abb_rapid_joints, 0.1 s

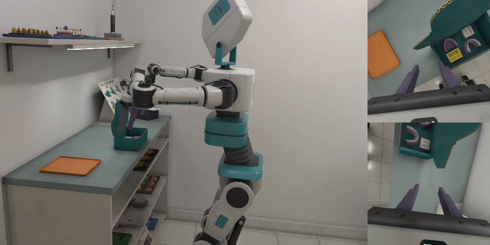R joints 92 49 -86 90 -93 74 -57, 591 -238 137, 32 18 -93, 93 11 34, 60. L joints 89 32 -81 101 -103 94 52, 510 119 129, 24 1 -97, -25 -96 -7, 60. Torso joints 364. Base. Camera -103 1579 547, 21 -95 -24, -97 -23 4
T_ROB_R: MoveAbsJ [92.4,49.2,-86.4,89.6,-92.9,74.2,-57.0], vmax, fine, tool0;
T_ROB_R: g_MoveTo 60.0;
T_ROB_L: MoveAbsJ [88.6,31.6,-80.6,100.7,-102.6,94.2,52.4], vmax, fine, tool0;
T_ROB_L: g_MoveTo 60.4;
Set_torso [364.1];
Set_base [0.0,0.0,0.0];

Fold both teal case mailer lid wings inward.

T_ROB_R: MoveAbsJ [92.4,49.2,-86.4,89.6,-93.0,74.3,-56.9], vmax, fine, tool0;
T_ROB_L: MoveAbsJ [88.2,37.4,-80.1,102.8,-103.5,90.9,40.9], vmax, fine, tool0;
Set_base [0.1,0.0,0.0];
